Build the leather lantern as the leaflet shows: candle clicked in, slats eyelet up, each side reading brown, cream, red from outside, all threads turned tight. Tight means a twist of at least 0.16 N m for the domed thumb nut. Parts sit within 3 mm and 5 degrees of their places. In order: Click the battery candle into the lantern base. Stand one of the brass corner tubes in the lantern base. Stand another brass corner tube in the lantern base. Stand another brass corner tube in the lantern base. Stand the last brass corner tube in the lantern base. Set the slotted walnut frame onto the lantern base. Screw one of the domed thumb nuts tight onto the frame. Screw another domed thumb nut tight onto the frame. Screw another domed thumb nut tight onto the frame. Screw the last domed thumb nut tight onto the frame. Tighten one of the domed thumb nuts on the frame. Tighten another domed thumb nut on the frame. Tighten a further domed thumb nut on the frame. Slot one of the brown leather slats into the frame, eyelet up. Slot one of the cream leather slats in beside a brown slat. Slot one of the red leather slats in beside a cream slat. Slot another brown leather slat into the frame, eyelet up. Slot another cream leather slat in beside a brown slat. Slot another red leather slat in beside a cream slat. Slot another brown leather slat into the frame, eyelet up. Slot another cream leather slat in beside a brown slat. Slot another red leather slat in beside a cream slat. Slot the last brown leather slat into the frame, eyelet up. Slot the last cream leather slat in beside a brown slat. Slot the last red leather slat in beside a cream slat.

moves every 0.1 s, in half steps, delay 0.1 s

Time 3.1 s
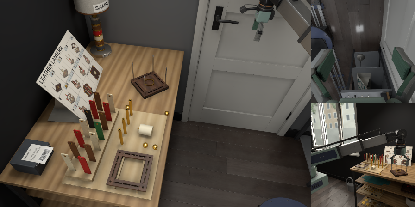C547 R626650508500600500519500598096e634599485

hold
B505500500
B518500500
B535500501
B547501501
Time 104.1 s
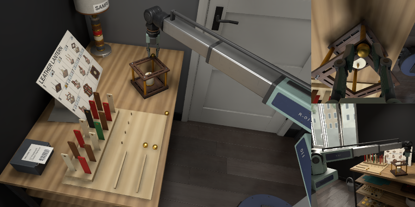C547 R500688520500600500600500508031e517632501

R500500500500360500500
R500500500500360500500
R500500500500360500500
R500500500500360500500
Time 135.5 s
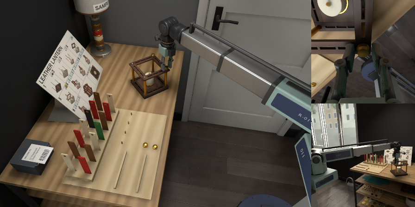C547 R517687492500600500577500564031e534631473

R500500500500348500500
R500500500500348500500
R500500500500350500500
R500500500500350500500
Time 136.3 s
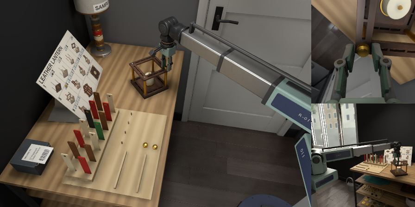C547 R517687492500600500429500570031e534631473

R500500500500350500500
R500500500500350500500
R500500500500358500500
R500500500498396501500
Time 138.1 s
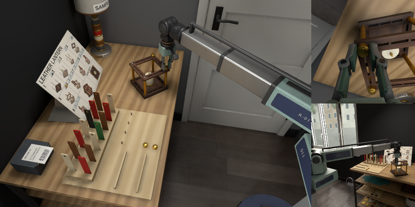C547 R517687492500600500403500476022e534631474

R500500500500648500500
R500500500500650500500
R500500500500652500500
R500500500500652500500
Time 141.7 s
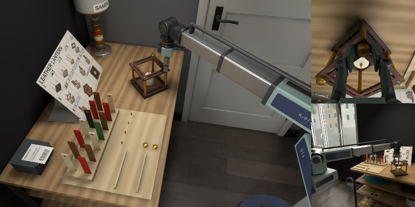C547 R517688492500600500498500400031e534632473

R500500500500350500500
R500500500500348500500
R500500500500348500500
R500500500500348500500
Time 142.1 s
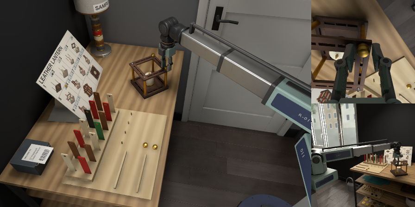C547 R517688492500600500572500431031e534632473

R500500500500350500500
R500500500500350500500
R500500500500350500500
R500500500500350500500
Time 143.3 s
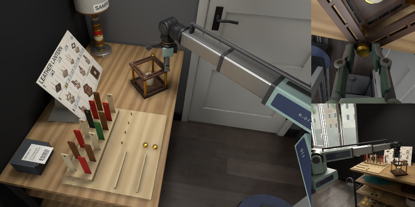C547 R517688492500600500473500596031e534632473

R500500500500348500500
R500500500500350500500
R500500500500350500500
R500500500501350502500
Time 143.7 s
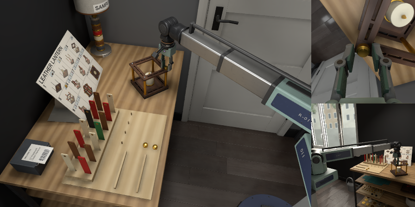C547 R517688492500600500415500553031e534632473

R500500500501350502500
R500500500500356500500
R500500500500394500500
hold
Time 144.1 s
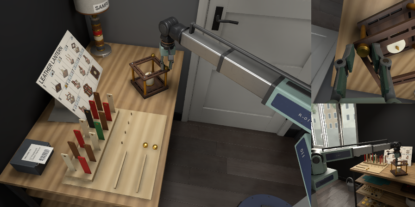C547 R517688492500600500403500474031e535632473

hold
R500500500500494500481
hold
hold
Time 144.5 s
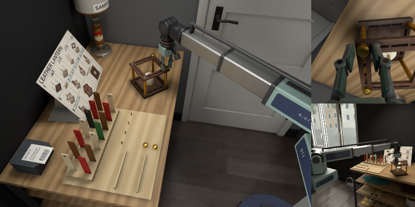C547 R517688492500600500413500450031e534632473

hold
hold
hold
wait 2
R500500500500546500500
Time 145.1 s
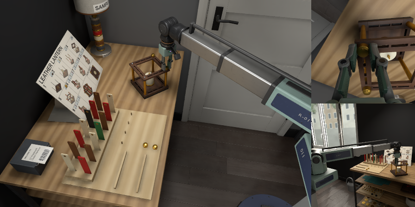C547 R517688492500600500413500450022e534632473

R500500500500592500500
R500500500500630500500
R500500500500644500500
R500500500500650500500
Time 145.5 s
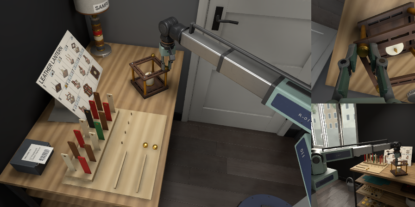C547 R517688492500600500401500485022e534632473

R500500500500652500500
R500500500500652500500
R500500500500650500500
R500500500500650500500
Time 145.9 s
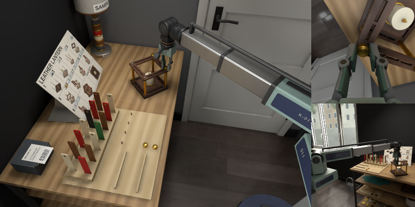C547 R517688492500600500429500571022e535632473

R500500500500650500500
R500500500500652500500
R500500500500652500500
R500500500500652500500
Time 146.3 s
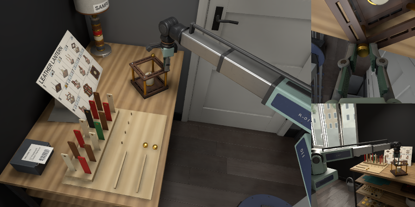C547 R517688492500600500494500600022e534632473

R500500500500650500500
R500500500500650500500
R500500500500650500500
R500500500500652500500
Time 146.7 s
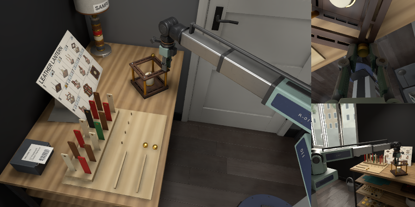C547 R517688492500600500577500564022e534632473

R500500500500652500500
R500500500500652500500
R500500500500652500500
R500500500500650500500
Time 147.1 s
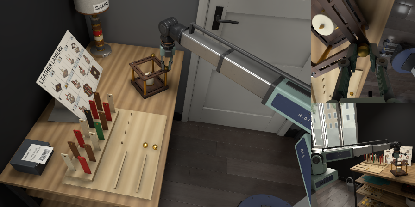C547 R517688492500600500599500485022e534632473

R500500500500650500500
R500500500500650500500
R500500500500652500500
R500498500500652500500
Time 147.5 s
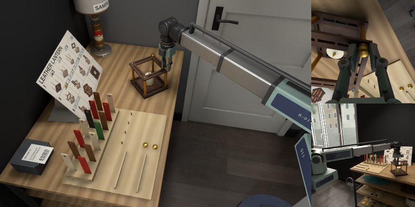C547 R517688492500600500556500417022e534632473

R500498500500652500500
R500498500500652500500
R500498500500644500510
R500500500500604500509
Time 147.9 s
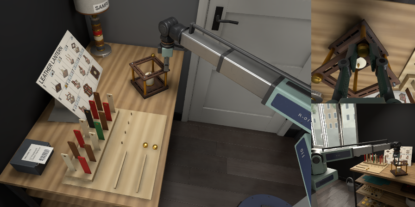C547 R517688492500600500486500401022e534632473

R500500500500560500500
hold
hold
hold
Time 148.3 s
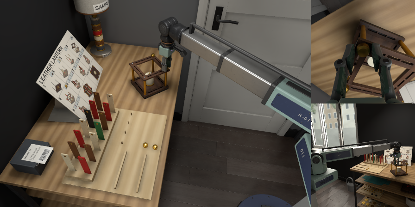C547 R517688492500600500443500417031e534632473

hold
R500500500500456500500
R500500500500412500500
R500500500500378500500
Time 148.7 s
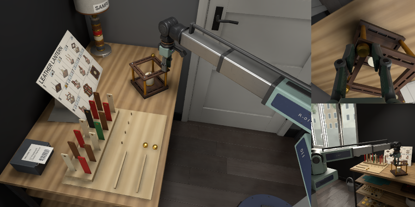C547 R517688492500600500446500416031e534632473

R500500500500366500500
R500500500500362500500
R500500500500360500500
R500500500500360500500
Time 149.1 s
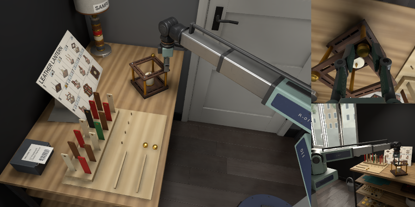C547 R517688492500600500513500401031e534632473

R500500500500360500500
R500500500500360500500
R500500500500360500500
R500500500500360500500
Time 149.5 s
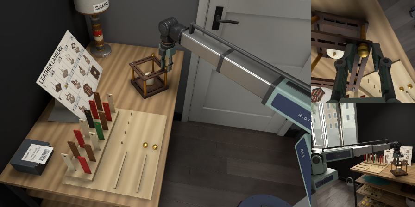C547 R517688492500600500584500446031e534632473

R500500500500360500500
R500500500500360500500
R500500500500360500500
R500500500500360500500
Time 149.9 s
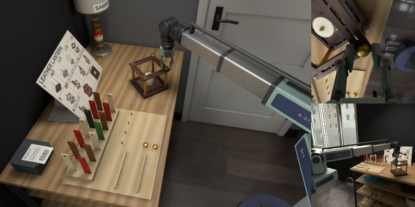C547 R517688492500600500598500520031e535632473

R500500500500360500500
R500500500500360500500
R500500500500360500500
R500500500500360500500
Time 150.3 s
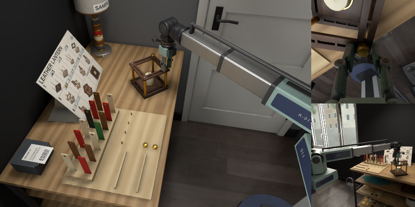C547 R517688492500600500564500577031e535632473

R500500500500360500500
R500500500500360500500
R500500500500360500500
R500500500500360500500
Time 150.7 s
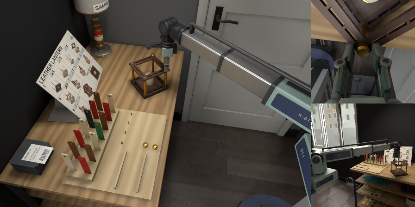C547 R517688492500600500492500600031e535632473

R500500500500360500500
R500500500500360500500
R500500500500368500500
R500500500500404500500
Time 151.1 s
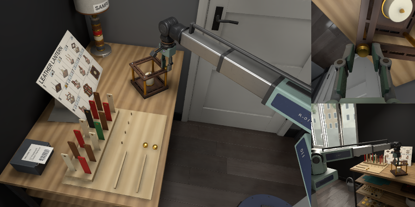C547 R517688492500600500418500558031e534632474

R500500500500446500500
hold
R500500500500494500481
hold
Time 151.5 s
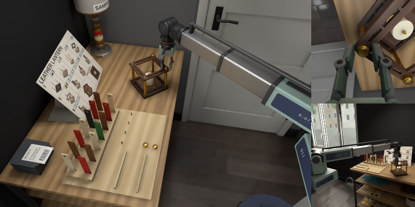C547 R517688492500600500404500529031e534632474

hold
hold
hold
hold
R500500500500546500500
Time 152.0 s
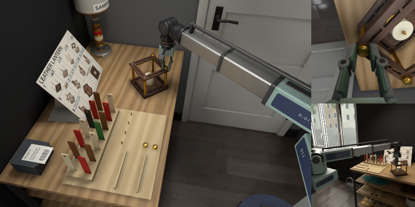C547 R517688492500600500404500528022e534632474

R500500500500592500500
R500500500500630500500
R500500500500644500500
R500500500500648500500
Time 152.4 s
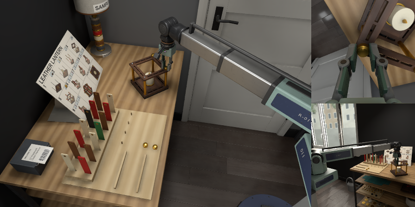C547 R517688492500600500428500569022e534632474

R500500500500650500500
R500500500500650500500
R500500500500650500500
R500500500500650500500
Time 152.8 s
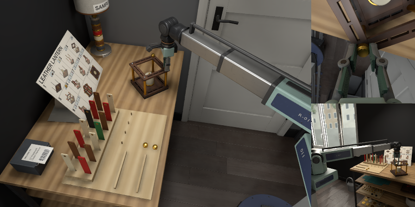C547 R517688492500600500502500600022e535632473

R500500500500650500500
R500500500499650498500
R500500500499644498500
R500500500499604498500
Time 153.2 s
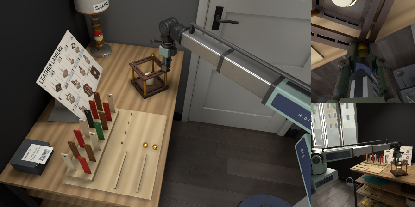C547 R517688492499600500568500574022e535632473

R500500500500560500500
hold
hold
hold
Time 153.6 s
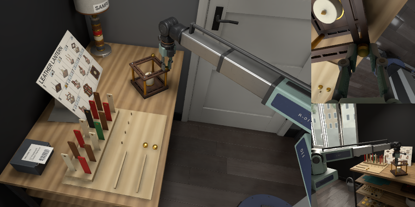C547 R517688492500600500593500537022e535632473

hold
R500500500500546500500
R500500500500590500500
R500500500500626500500
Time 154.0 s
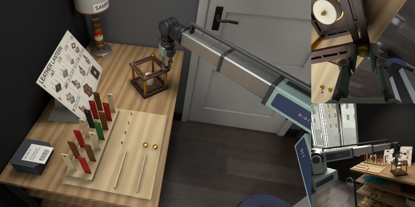C547 R517688492500600500596500527022e535632473

R500500500500632500500
R500500500500598500500
R500500500500558500500
hold
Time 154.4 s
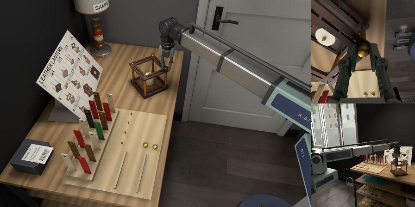C547 R517688492500600500594500465022e535632473

hold
hold
R500500500500502500500
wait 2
R500500500500544500500
